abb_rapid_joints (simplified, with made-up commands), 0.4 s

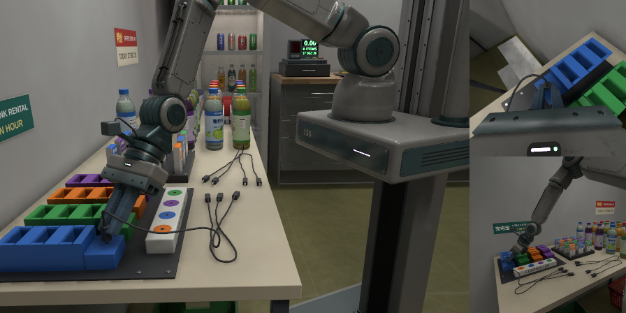R joints 16 58 25 102 -30 -10 -11, 688 108 64, 54 37 -76, 56 -83 0, 12. Torso joints 592. Base. Camera 706 686 357, -38 -87 -30, -92 40 0
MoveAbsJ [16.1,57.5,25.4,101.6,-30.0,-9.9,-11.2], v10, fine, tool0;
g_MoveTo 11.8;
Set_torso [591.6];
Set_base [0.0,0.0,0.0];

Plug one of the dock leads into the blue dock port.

MoveAbsJ [14.9,59.5,24.1,100.4,-29.5,-10.5,-11.3], v30, fine, tool0;
g_MoveTo 0.0;
